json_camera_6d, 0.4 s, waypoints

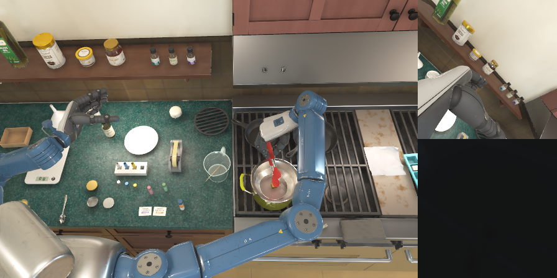R 257 54 1372, 4 64 77, -100 7 -1, 13, tips 21 49 176, 34 83 178, 8 84 178, -14 60 80, -31 59 72. L -370 -124 1216, 89 -31 34, 46 65 -60, 136, tips 21 15 175, 30 -148 177, 6 -149 178, -18 -150 173, -40 -147 146. Camera 1393, -6 -53 -84
{"right": {"position": [0.257, 0.054, 1.372], "rotation": [0.061, 0.769, -0.636, -0.998, 0.070, -0.012], "gripper": 0.013, "thumb": [0.021, 0.049, 0.176], "index": [0.034, 0.083, 0.178], "middle": [0.008, 0.084, 0.178], "ring": [-0.014, 0.060, 0.080], "little": [-0.031, 0.059, 0.072]}, "left": {"position": [-0.370, -0.124, 1.216], "rotation": [0.033, -0.690, -0.723, 0.457, 0.654, -0.603], "gripper": 0.136, "thumb": [0.021, 0.015, 0.175], "index": [0.030, -0.148, 0.177], "middle": [0.006, -0.149, 0.178], "ring": [-0.018, -0.150, 0.173], "little": [-0.040, -0.147, 0.146]}}

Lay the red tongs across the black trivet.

{"right": {"position": [0.256, 0.049, 1.364], "rotation": [0.058, 0.770, -0.636, -0.998, 0.064, -0.014], "gripper": 0.000, "thumb": [0.022, 0.063, 0.172], "index": [0.033, 0.075, 0.176], "middle": [0.008, 0.077, 0.175], "ring": [-0.015, 0.061, 0.079], "little": [-0.031, 0.059, 0.072]}, "left": {"position": [-0.370, -0.124, 1.216], "rotation": [0.033, -0.691, -0.722, 0.457, 0.653, -0.604], "gripper": 0.136, "thumb": [0.021, 0.015, 0.175], "index": [0.030, -0.148, 0.177], "middle": [0.006, -0.149, 0.178], "ring": [-0.018, -0.150, 0.173], "little": [-0.040, -0.147, 0.146]}}
